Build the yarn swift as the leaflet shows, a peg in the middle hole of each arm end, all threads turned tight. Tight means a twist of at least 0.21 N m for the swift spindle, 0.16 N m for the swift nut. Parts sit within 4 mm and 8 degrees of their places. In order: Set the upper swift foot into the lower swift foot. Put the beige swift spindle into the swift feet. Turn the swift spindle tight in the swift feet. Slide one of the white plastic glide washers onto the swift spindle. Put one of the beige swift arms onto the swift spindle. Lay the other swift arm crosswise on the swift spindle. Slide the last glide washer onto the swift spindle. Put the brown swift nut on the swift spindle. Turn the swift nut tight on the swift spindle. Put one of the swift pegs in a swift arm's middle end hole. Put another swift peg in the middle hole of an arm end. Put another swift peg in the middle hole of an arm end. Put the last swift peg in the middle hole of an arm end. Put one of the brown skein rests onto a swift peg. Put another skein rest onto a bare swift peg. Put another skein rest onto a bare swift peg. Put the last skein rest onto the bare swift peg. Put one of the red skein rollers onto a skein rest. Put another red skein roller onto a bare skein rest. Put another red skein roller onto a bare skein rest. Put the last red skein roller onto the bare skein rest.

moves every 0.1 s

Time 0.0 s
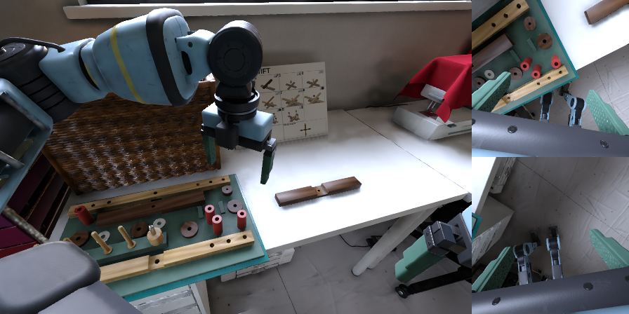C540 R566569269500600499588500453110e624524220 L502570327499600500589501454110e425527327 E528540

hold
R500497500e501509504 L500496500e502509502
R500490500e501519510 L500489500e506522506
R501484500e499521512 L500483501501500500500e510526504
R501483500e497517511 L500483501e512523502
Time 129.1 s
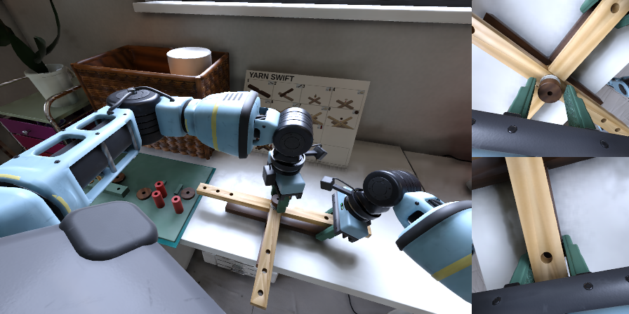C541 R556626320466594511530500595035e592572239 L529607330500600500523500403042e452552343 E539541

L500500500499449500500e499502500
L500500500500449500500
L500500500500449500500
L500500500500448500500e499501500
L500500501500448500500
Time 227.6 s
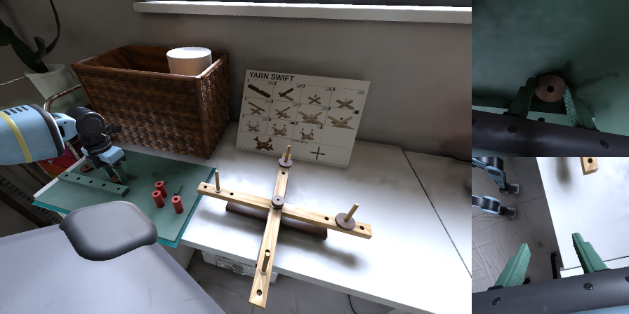C541 R603585275466593510530500595062e622554194 L402624367500600500593500463043e369551298 E539541

L500498500500500500490
L500489500500500500490
L503478499500500500490
L514473496500503500500
L527473492500506500500e502502503
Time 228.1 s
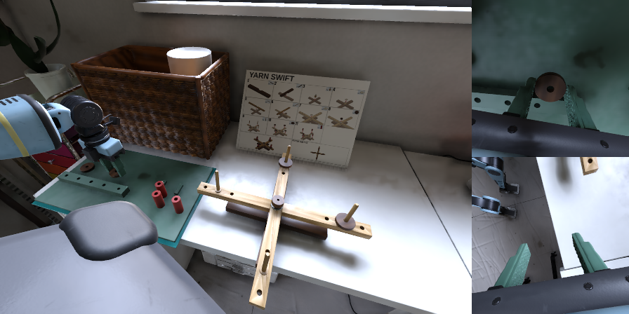C541 R603585275466593510530500595062e622554194 L407614365500600500592500461043e368551297 E539541

L539478488500509500500
L546483484500510500500
L549485481499511500500
L549485481499511500500
L548485480499511500500
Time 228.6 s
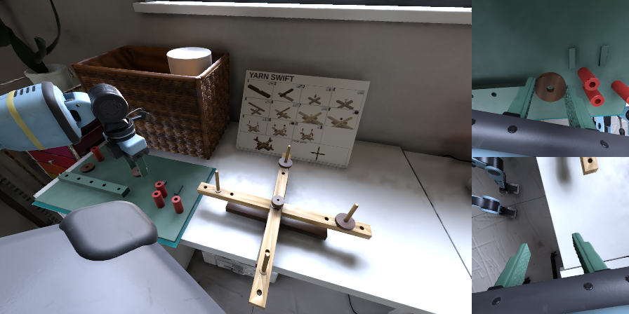C541 R603586275466593510530500595062e622554194 L432605356499600500582501443043e372549304 E539541

L548485480500511499500
L548486478500512499500
L547486477499512500500
L546486476499511500500
L546487475500511499500
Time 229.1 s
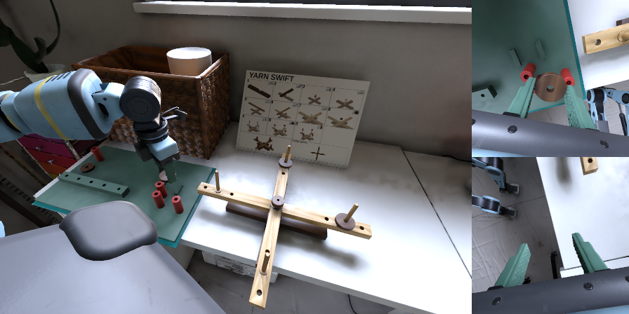C541 R603586275466593510530500595062e622554194 L458597343500600500568500427043e383545318 E539541

L545488473500512499500
Re500501500 L545489472499512500500e535484528
L545490471499511500500
L544490471500511499500
L543492469499512499500
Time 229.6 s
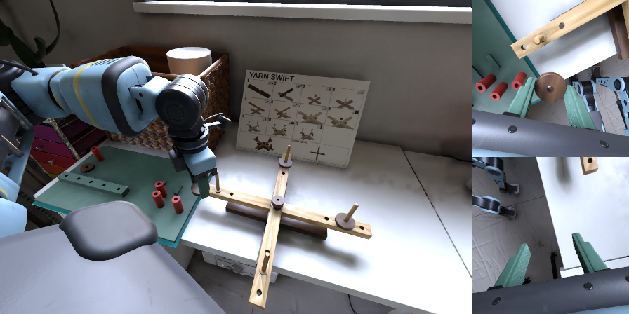C541 R603585275466593510530500595062e622554194 L483591327500600500550500413043e403537333 E539541

L542492468499512500500e549484520
L542493467500511500500e552483517
L542493467500511499500e555485512
L541494465499512499500e556487508
L539495465499512500500e555489505
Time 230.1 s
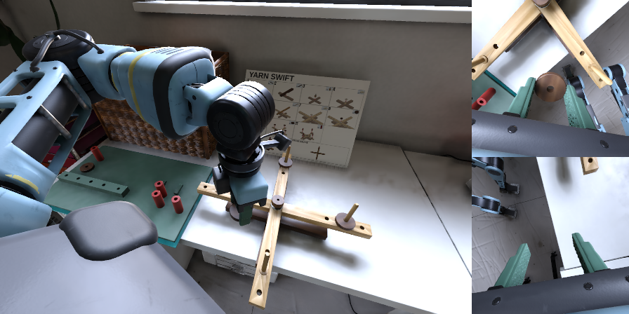C541 R603585275466593510530500595062e622554194 L506587309499600500529500404043e433528341 E539541

L539495464500511500500e556490501
L538496463500510499500e555490496
L532497467500508499500
L525497474499505500500
L514499486499503500500
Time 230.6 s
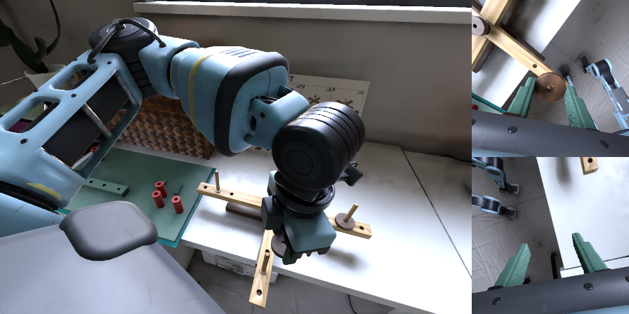C541 R603586275466593510530500595062e622554194 L523586291499600500515500401043e460524339 E539541

L504499496
hold
hold
hold
hold
L492504500
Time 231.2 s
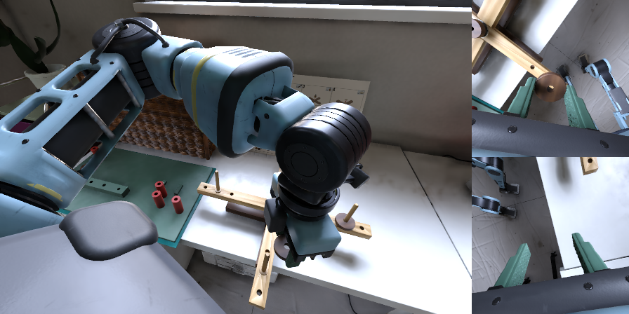C541 R603586275466593510530500595062e622554194 L523585291500600500515500401043e462524339 E539541

L485507499501500500500
L482508498
L484508498
L491508499500500501500
L497507500
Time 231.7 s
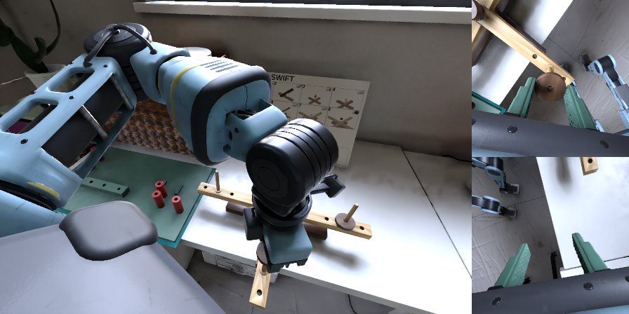C541 R603585275466593511530500595062e622554194 L516590291500600501515501401043e457526340 E539541

L499506500
L500506500
L500504500
L500502500
hold
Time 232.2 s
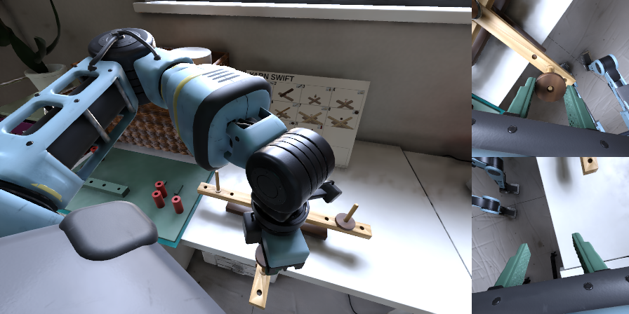C541 R603586275466593510530500595062e622554194 L516592291499600501515501401043e458528340 E539541

hold
L500509500
L500518500e503508501
L500522500e505509500
L500521500
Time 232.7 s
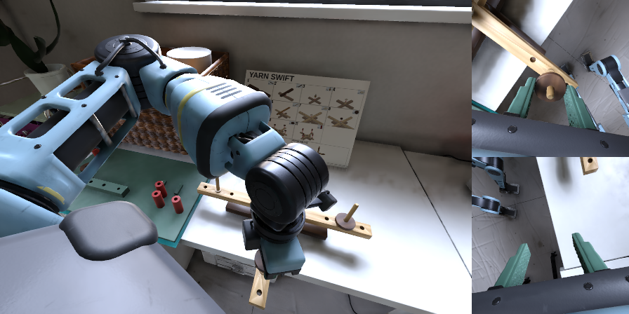C541 R603585275466593510530500595062e622554194 L516599291499600501515501401043e459530341 E539541

L500521500
L499521500
L500516500
L500512499
hold
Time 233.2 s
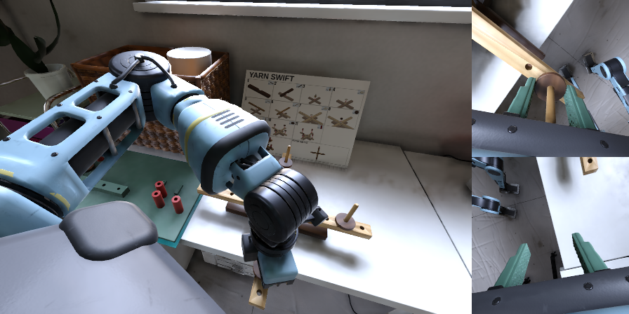C541 R603585275466593510530500595062e622554194 L516608291499600501515501401043e460536341 E539541

L500501500
hold
hold
L500500500500500500514
hold
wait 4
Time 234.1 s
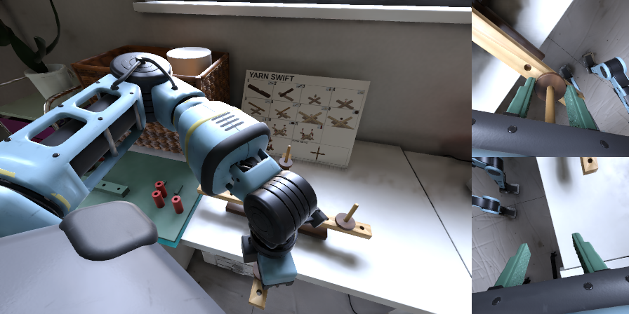C541 R603585275466593510530500595062e622554194 L516609291499600501515501401051e460537341 E539541

hold
hold
L500493500
L500479501
L500467501e494479498
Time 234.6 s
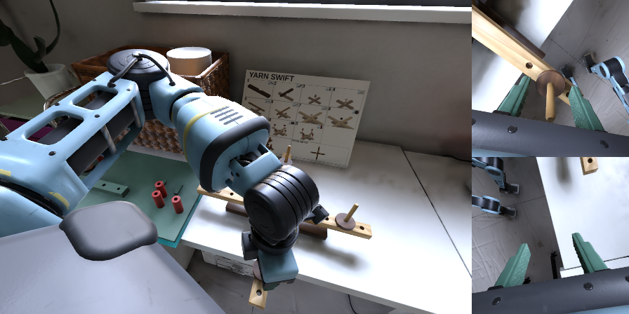C541 R603585275466593510530500595062e622554194 L516605291499600501515501401057e459534341 E539541

L500461501e492474498
L494464508
L484473522500499500500
L476484533
L471494539500499500500
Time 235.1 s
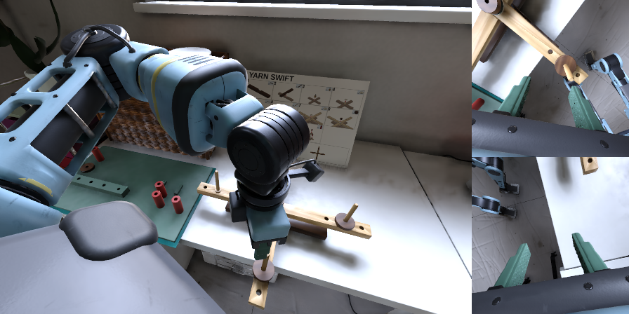C541 R603585275466593511530500595062e622554194 L509588299500600501515501401057e445527341 E539541

L469498540
L467500540501499501500e446508495
L466500540501498501500e448508491
L465500539e450511488
L464501537500499500500e453513485
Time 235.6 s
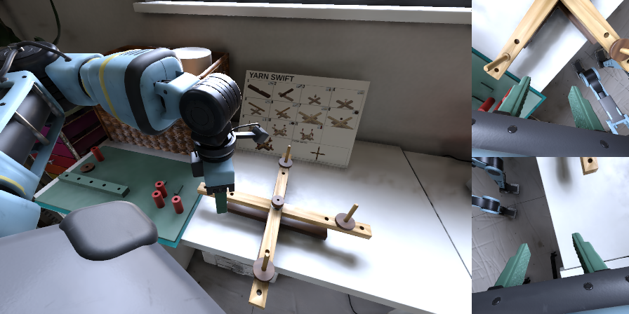C541 R603586275466593511530500595062e622554194 L491588321499600501517501402057e415533338 E539541

L463502536e456512482
L462504535501499501500e459512481
L462504534501498500500
L461505533
L459505532
